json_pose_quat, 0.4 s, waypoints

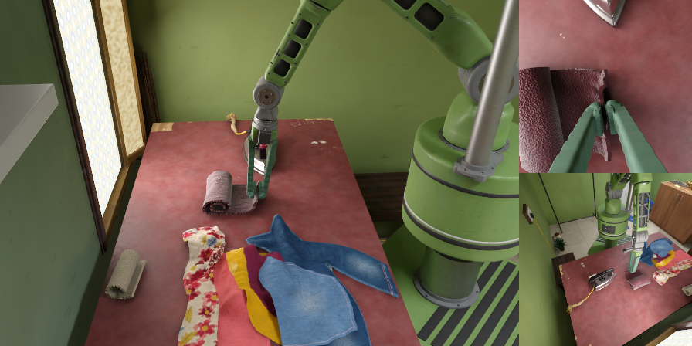R 540 327 816, 8 8 -99, -72 -68 -11, 3. Camera -276 1202 1638, 57 -62 -54, -74 -67 -1
{"arm": {"position": [0.540, 0.327, 0.816], "rotation": [0.051, -0.916, 0.396, -0.022], "gripper": 0.003}}

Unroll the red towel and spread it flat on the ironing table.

{"arm": {"position": [0.507, 0.288, 0.966], "rotation": [0.006, -0.921, 0.390, -0.003], "gripper": 0.001}}
